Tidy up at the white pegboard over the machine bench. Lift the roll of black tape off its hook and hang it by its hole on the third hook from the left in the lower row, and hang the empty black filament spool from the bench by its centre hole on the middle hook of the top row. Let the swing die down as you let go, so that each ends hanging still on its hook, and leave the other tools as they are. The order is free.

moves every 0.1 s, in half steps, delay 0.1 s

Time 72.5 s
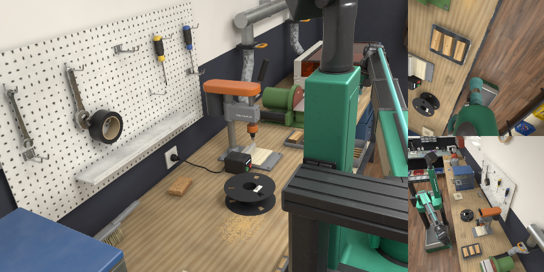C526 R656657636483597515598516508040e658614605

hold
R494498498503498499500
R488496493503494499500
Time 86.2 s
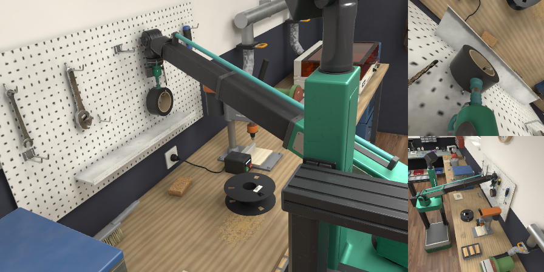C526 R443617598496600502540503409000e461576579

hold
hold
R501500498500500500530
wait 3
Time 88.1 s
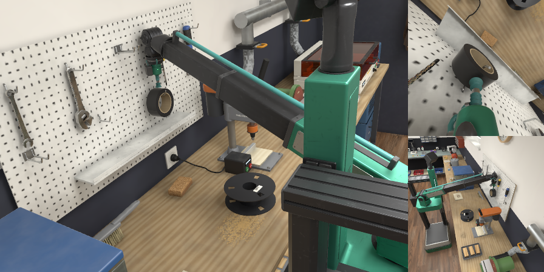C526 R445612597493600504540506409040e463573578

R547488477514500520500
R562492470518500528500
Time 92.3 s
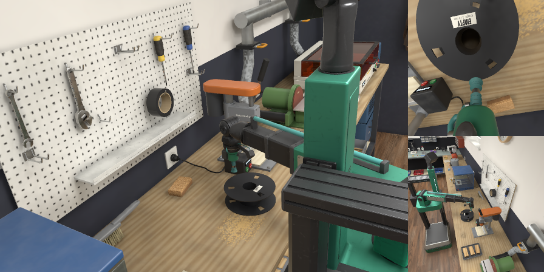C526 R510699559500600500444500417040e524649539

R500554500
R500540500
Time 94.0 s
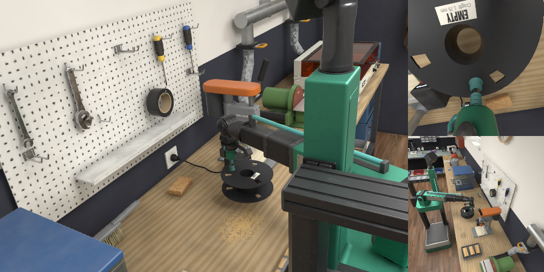C526 R507691559500600500444500417000e523643538

R500494500
hold
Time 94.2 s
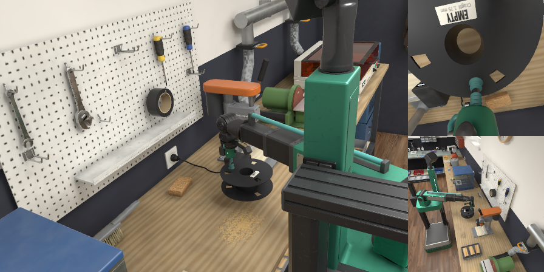C526 R507691559500600500444500417000e522643539

hold
R498490499499500502500
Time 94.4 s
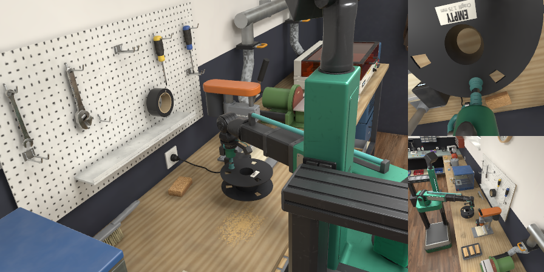C526 R507691559500600500444500417000e523643538

R494476498502500505500
R487452495507500511500
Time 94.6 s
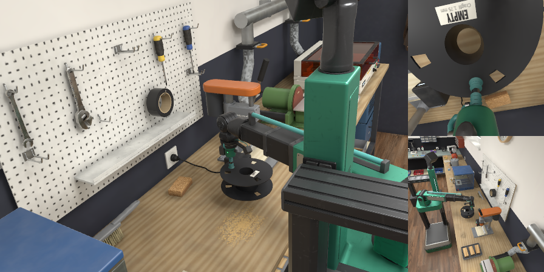C526 R507688558497600502444500417000e523641538

R481430495512498515500
R475410493514498520500
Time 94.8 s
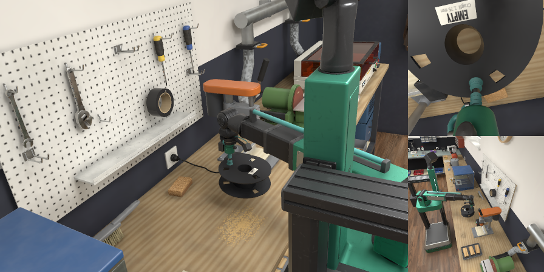C526 R504680558491599506445500417000e524635536

R471398492514500524500
R469390491516500527500
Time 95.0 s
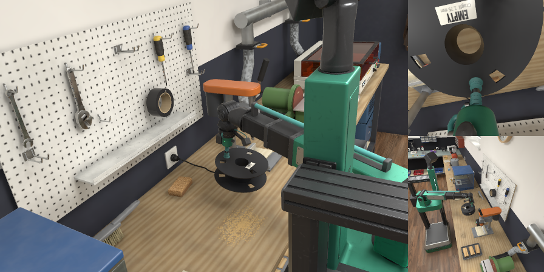C526 R501669557482598511445499417000e525628533

R469388491518500528500
R469388491518498526500
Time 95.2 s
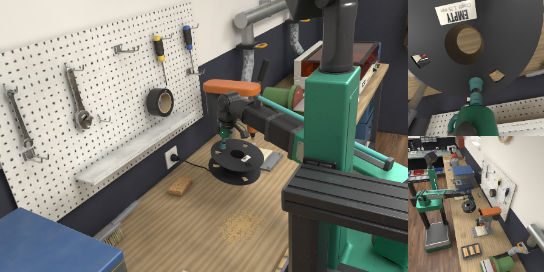C526 R499660556475595516445499417000e526619529

R469392491516498525500
R469390491518498526500
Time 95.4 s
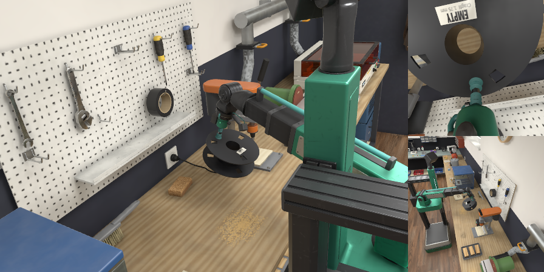C526 R495647555464591522445499416000e527611526

R469390491518500528500
R469390491518500528500
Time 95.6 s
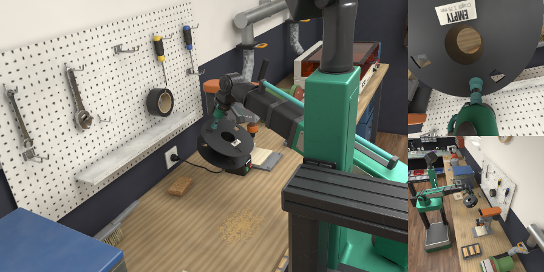C526 R492635554455585528445499416000e528604523

R469388491518500528500
R469392491516500525500
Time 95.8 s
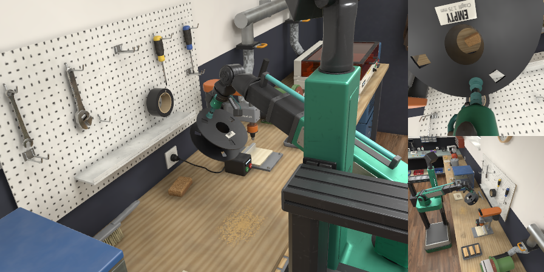C526 R490627553449580532446499416000e529597520

R467390492518498526500
R466390494518498526500
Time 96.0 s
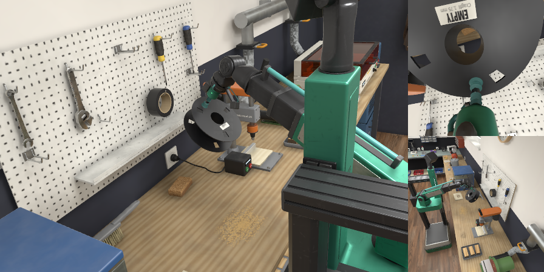C526 R485613552441571537446499416000e529590517

R466392494518498528500
R464392493518500528500
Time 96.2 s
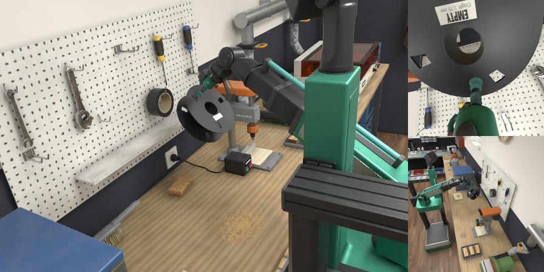C526 R483605551436565540446499416000e529584515

R462392494519500528500
R456392497519500528500
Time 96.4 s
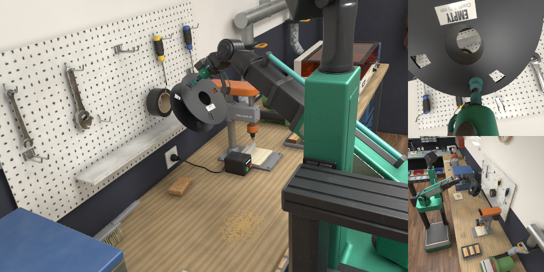C526 R479594551430556544446499416000e527579513

R456394499519498528500
R451396499519498528500
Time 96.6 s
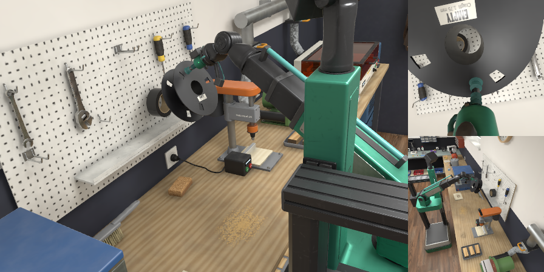C526 R473580551423543548447500415000e525574512

R449398500521500531500
R441400504521500531500
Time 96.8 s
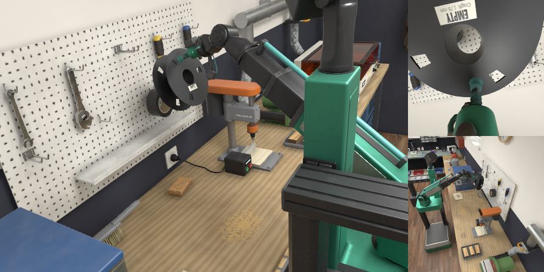C526 R467570550419530551447499415000e522569511

R440408508519500528500
R441420510518498528500
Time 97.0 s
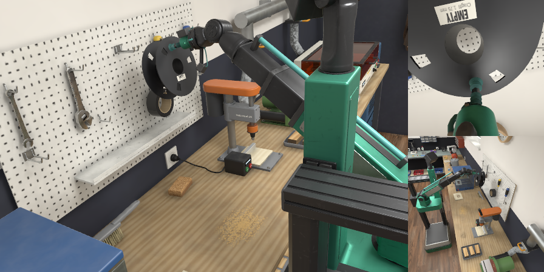C526 R463563551417522552447500415000e518565511

R448438509515498523500
R461458509513500517500
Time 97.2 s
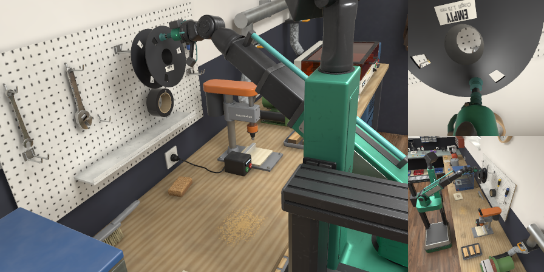C526 R456555552415510552447500415000e513564512

R475474506509500512500
R489488502
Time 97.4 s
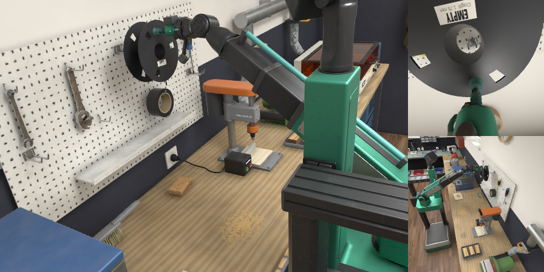C526 R454553553415505553447500415000e511563513

hold
hold
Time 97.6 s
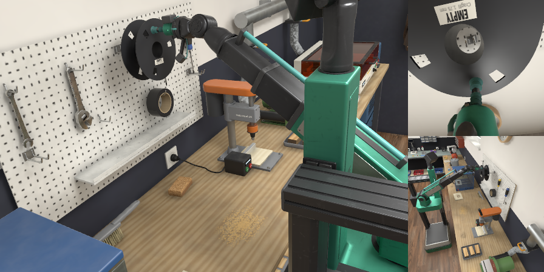C526 R453553553415505553447500415000e510563513

hold
R492498505
R481498512
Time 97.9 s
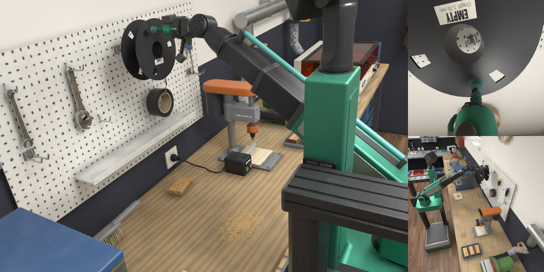C526 R453553553415506553447500415000e510563513

R466498522
R458498527
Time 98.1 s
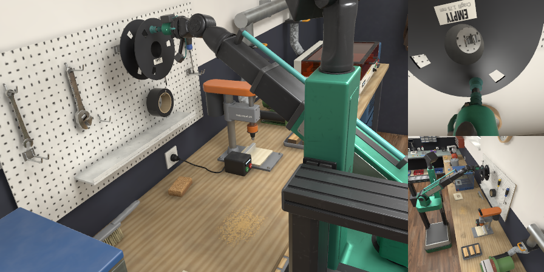C526 R451552554415505553447500415000e507563515

R455498530
R452500532
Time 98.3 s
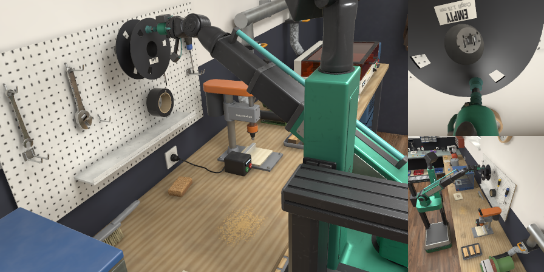C526 R446552557415506553447500415000e502562518

R453500530
R453500530
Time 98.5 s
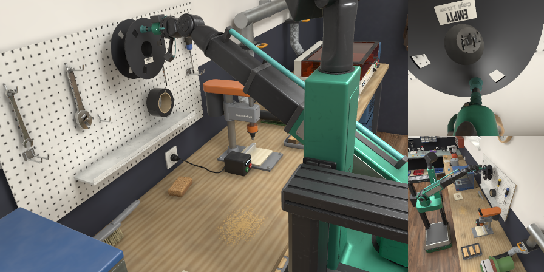C526 R440552561415505553447500415000e497562521

R456500528
R458502527
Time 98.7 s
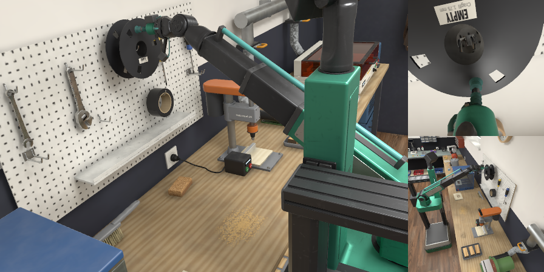C526 R437553563415506553447500415000e493562524

R472512519
R486522508
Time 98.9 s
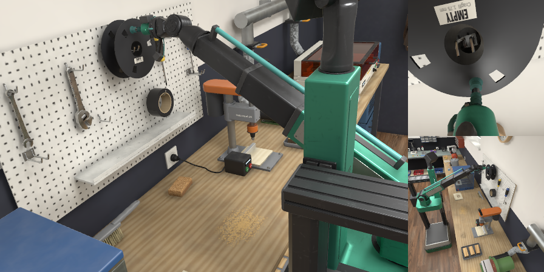C526 R432553566415506553447500415000e490562527

R497528501
R500528500
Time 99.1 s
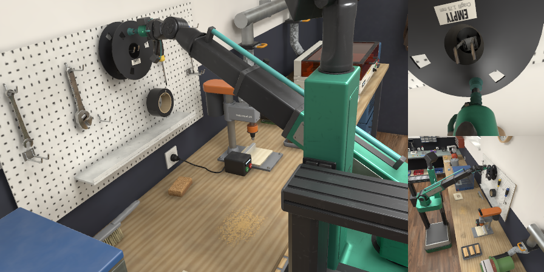C526 R431556567415505553447500415000e489565527

R500524500
R500518500
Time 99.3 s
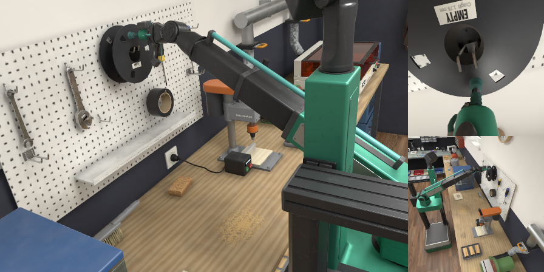C526 R431559567415506553447500415000e489568527

hold
hold
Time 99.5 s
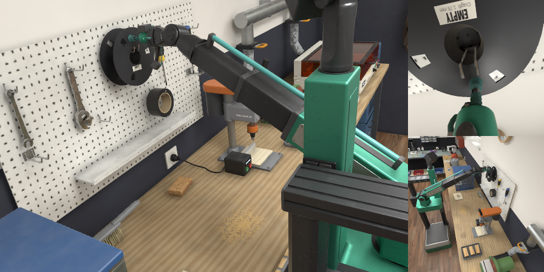C526 R431560567415505553447500415000e489568527

hold
R500504500500500500530
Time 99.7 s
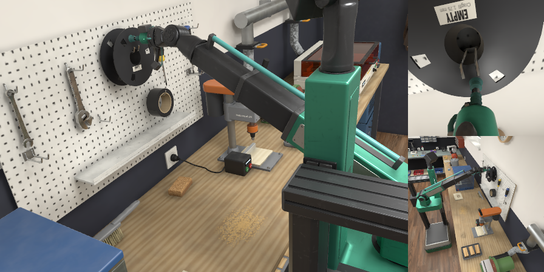C526 R431560567415505553447500415000e489568527

hold
hold
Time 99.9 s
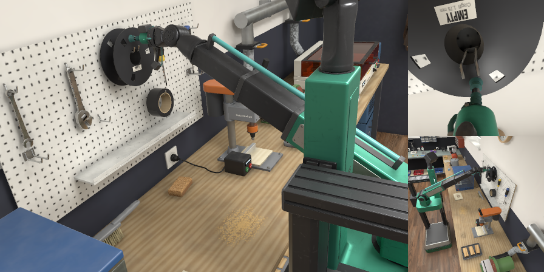C526 R431560567415505553447500415000e489569527

hold
hold
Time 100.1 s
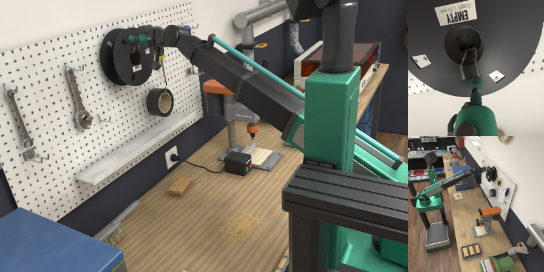C526 R431561567415505553447500415040e489569527

hold
hold
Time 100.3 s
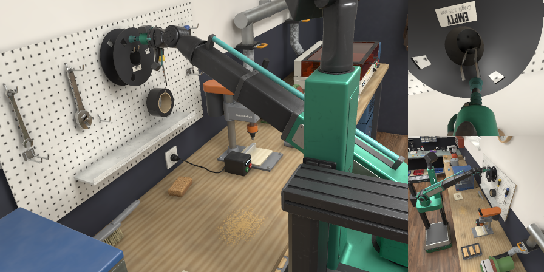C526 R431561567415505553447500415040e489569527

hold
R503498499
R511498493
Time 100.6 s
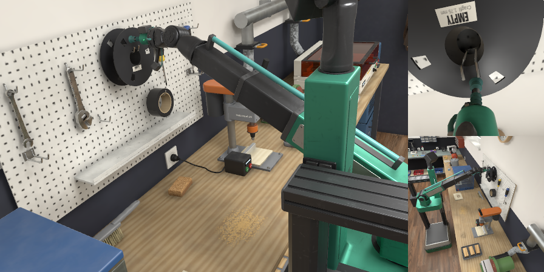C526 R432560566415505553447500415040e489569526

R523498485
R539498474497500497500
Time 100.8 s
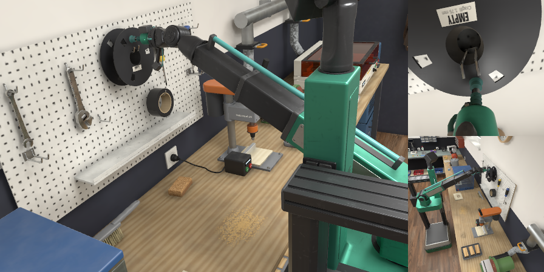C526 R434560565415505553447500415040e491569525

R553498466494500493500
R556502463490500486500
